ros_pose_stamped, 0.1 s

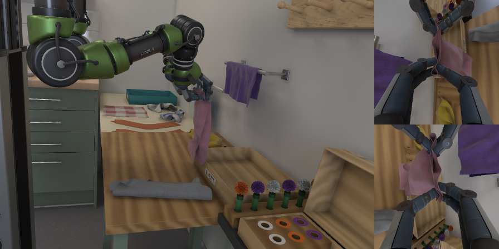R 487 -13 279, 66 41 -63, 70 0 72, 0, tips 0 -4 142, 12 6 145, -12 6 145. L 487 75 278, 57 -61 -55, -70 -1 -72, 0, tips 0 5 142, 12 -8 145, -12 -8 145. Camera 199 -919 455, 25 93 -28, 97 -23 10
right_pose: {position: {x: 0.4870, y: -0.0132, z: 0.2795}, orientation: {x: 0.579, y: 0.694, z: 0.406, w: 0.134}}
right_gripper: {position: 0.0000}
right_thumb: {thumb_x: 0.0000, thumb_y: -0.0043, thumb_z: 0.1418}
right_index: {index_x: 0.0115, index_y: 0.0064, index_z: 0.1446}
right_middle: {middle_x: -0.0115, middle_y: 0.0064, middle_z: 0.1449}
left_pose: {position: {x: 0.4866, y: 0.0753, z: 0.2785}, orientation: {x: -0.528, y: 0.703, z: -0.474, w: 0.050}}
left_gripper: {position: 0.0000}
left_thumb: {thumb_x: 0.0000, thumb_y: 0.0046, thumb_z: 0.1418}
left_index: {index_x: 0.0115, index_y: -0.0076, index_z: 0.1448}
left_middle: {middle_x: -0.0115, middle_y: -0.0082, middle_z: 0.1447}

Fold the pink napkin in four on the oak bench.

right_pose: {position: {x: 0.4844, y: -0.0135, z: 0.2741}, orientation: {x: 0.582, y: 0.695, z: 0.402, w: 0.128}}
right_thumb: {thumb_x: 0.0000, thumb_y: 0.0049, thumb_z: 0.1372}
right_index: {index_x: 0.0115, index_y: -0.0019, index_z: 0.1407}
right_middle: {middle_x: -0.0115, middle_y: -0.0017, middle_z: 0.1416}
left_pose: {position: {x: 0.4844, y: 0.0756, z: 0.2731}, orientation: {x: -0.531, y: 0.705, z: -0.468, w: 0.045}}
left_thumb: {thumb_x: 0.0000, thumb_y: -0.0041, thumb_z: 0.1375}
left_index: {index_x: 0.0115, index_y: 0.0012, index_z: 0.1408}
left_middle: {middle_x: -0.0115, middle_y: 0.0006, middle_z: 0.1408}
